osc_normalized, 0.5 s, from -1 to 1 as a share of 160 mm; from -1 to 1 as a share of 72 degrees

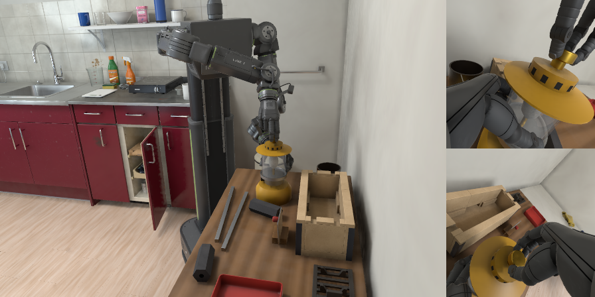R 589 -5 223, -1 1 -100, 92 -40 -1, 20, tips 13 26 104, 21 59 105, 5 58 105, -8 35 48, -18 35 43. L 585 1 120, 68 -57 -46, -65 -76 -1, 74, tips 13 3 105, 18 -85 106, 4 -83 106, -10 -79 102, -23 -79 90. Base. Camera 1563 -506 624, -88 30 -37, 34 94 -5

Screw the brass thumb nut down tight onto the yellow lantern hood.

[-0.001, -0.015, 0.001, 0.001, 0.003, 0.729, 0.34, -0.010, -0.072, 0.019, 0.007, 0.061, 0.010, -0.001, 0.058, 0.013, 0.000, -0.007, 0.001, 0.000, 0.000, 0.000, 0.000, -0.001, 0.000, 0.000, 0.000, 0.000, -0.47, 0.000, 0.000, 0.000, 0.000, 0.000, 0.000, 0.000, 0.000, 0.000, 0.000, 0.000, 0.000, 0.000, 0.000, 0.000, 0.000, 0.000, 0.000]
